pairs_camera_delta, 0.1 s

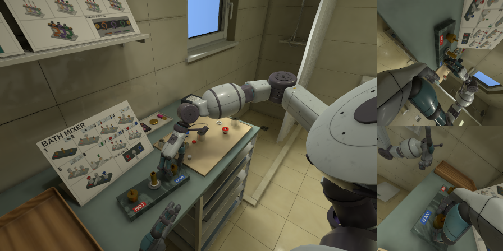R -64 187 858, 1 83 56, -68 42 -60, 44, tips 21 26 153, 34 90 155, 9 91 154. L -52 254 575, 50 -82 27, 3 -30 -96, 119, tips 21 14 152, 30 -130 154, 6 -130 154. Base. Camera 1504, -1 -83 -56

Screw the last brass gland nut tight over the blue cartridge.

R: position x=-1 y=-1 z=+1 rotation rx=-0.5 ry=-18.0 rz=-12.7 grip=+1 thumb thumb_x=+0 thumb_y=+0 thumb_z=+0 middle middle_x=+0 middle_y=+0 middle_z=+0 | L: position x=+0 y=+0 z=+1 thumb thumb_x=+0 thumb_y=+0 thumb_z=+0 | base forward=+0 left=+0 turn_left=+0.0
